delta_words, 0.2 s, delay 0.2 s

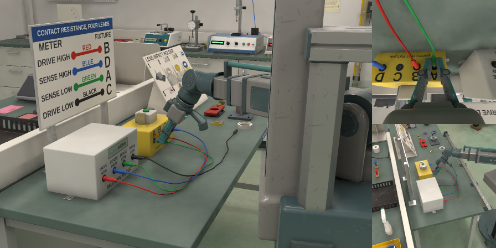R -74 467 1336, -47 86 18, -35 0 -94, 11. Base. Camera 530, 0 30 95, 100 0 0

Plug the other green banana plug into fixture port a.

R left 13 away 6 tipaway 0 close 10 B500500500
